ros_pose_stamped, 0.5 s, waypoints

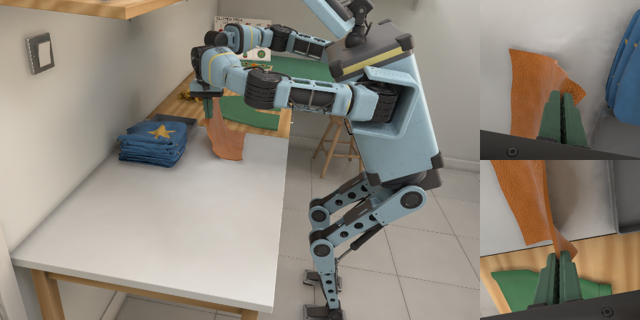R 598 -108 180, -12 0 -99, 99 -1 -12, 3. L 594 99 167, -13 0 -99, 99 -1 -13, 2. Base. Camera 334 1334 691, 9 -87 -49, -98 -15 9
right_pose: {position: {x: 0.5981, y: -0.1077, z: 0.1797}, orientation: {x: -0.709, y: -0.703, z: 0.043, w: 0.045}}
right_gripper: {position: 0.0028}
left_pose: {position: {x: 0.5939, y: 0.0991, z: 0.1669}, orientation: {x: -0.709, y: -0.703, z: 0.044, w: 0.046}}
left_gripper: {position: 0.0025}
base: {forward: 0.0000, left: 0.0000, turn_left: 0.000}

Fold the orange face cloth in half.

right_pose: {position: {x: 0.6397, y: -0.1073, z: 0.1388}, orientation: {x: -0.709, y: -0.703, z: 0.044, w: 0.044}}
right_gripper: {position: 0.0000}
left_pose: {position: {x: 0.6326, y: 0.0996, z: 0.1272}, orientation: {x: -0.708, y: -0.703, z: 0.043, w: 0.045}}
left_gripper: {position: 0.0000}
base: {forward: 0.0000, left: 0.0002, turn_left: 0.000}
